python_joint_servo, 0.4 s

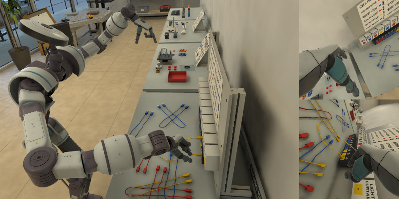R joints 90 59 -70 88 106 -41 -85, 856 -317 1005, 64 1 -77, 5 100 6, 9, tips 22 37 153, 23 79 155, 9 54 93. L joints 39 82 24 113 84 -95 20, 539 549 1311, 0 0 -100, -100 0 0, 85, tips 21 14 152, 22 -129 153, 8 -54 93. Torso joints 481. Base. Camera 836 -1181 1830, -15 85 -50, 99 14 -6
right.servo_j([1.573, 1.037, -1.222, 1.543, 1.849, -0.709, -1.492])
right.gripper.move(0.009)
right.move_thumb(0.022, 0.037, 0.153)
right.move_index(0.023, 0.079, 0.155)
right.move_middle(0.009, 0.054, 0.093)
left.servo_j([0.685, 1.428, 0.416, 1.978, 1.469, -1.666, 0.350])
left.gripper.move(0.085)
left.move_thumb(0.021, 0.014, 0.152)
left.move_index(0.022, -0.129, 0.153)
left.move_middle(0.008, -0.054, 0.093)
torso.move(0.481)
base.move(0.000, 0.000, 0.000)

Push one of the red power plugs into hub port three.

right.servo_j([1.451, 1.066, -1.163, 1.431, 2.007, -0.721, -1.766])
right.move_index(0.023, 0.078, 0.155)
right.move_middle(0.008, 0.054, 0.093)
left.servo_j([0.684, 1.429, 0.413, 1.977, 1.469, -1.665, 0.349])
